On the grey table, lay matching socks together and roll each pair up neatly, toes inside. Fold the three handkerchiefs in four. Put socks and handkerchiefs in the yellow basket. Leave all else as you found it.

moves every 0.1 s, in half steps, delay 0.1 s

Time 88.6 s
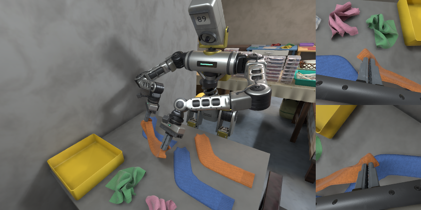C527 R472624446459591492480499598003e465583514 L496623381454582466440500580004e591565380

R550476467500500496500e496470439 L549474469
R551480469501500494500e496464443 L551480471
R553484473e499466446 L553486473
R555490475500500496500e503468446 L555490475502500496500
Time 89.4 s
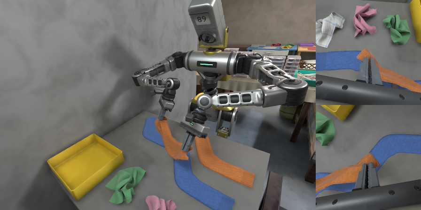C527 R496617433463593493480500598003e466570489 L520615369457584468441500580004e614559373

R564498486e520458444 L562498484505500494500
R560498484500500496500e523458446 L562498482505500494500
R560500482501500494500e527470450 L560500482505500494500
R560502480501500492500e531490455 L558502480505500494500
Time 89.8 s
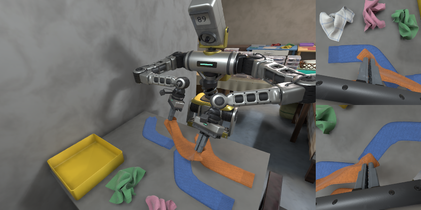C527 R509616430466594493480500598003e470561477 L533615366459586470441500580004e627557373

R558504478501500492500e532506459 L558506478505500494500
R559506476501500492500e536512459 L558508478503500494500
R559508476503500494500e536514461 L558508478503500494500
R554510477503498494500e536514465 L554508477505500494500
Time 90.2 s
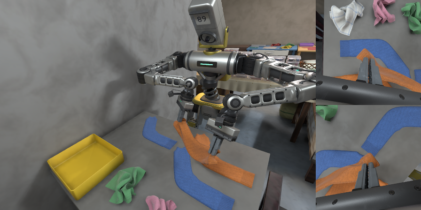C527 R522617425471596494481500598003e477561467 L546616361463589473441500581004e638556375

R540508482501500494500e526510476 L542508482505500494500
R525504488e516502485 L525506488
R513502495 L511502495
hold
